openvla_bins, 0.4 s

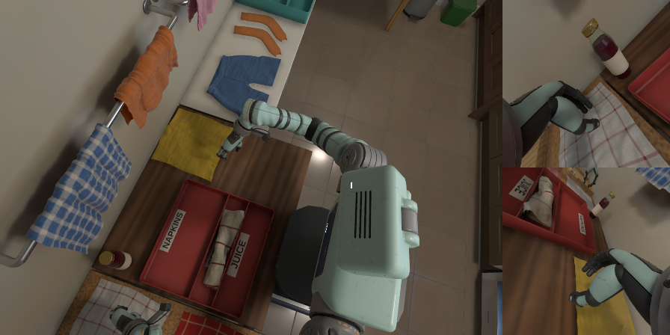R -75 -51 1024, -8 38 92, -81 51 -28, 43, tips 13 11 104, 18 67 105, 4 68 105. L -347 417 801, -16 33 93, 93 35 3, 21, tips 13 -22 104, 18 -56 105, 4 -57 105. Base. Camera 1024, 8 -37 -92

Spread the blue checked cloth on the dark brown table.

111 127 106 89 152 149 90 128 132 128 128 124 128 128 124 128 128 120 110 163 146 126 85 128 129 128 128 126 128 128 127 128 128 128 128
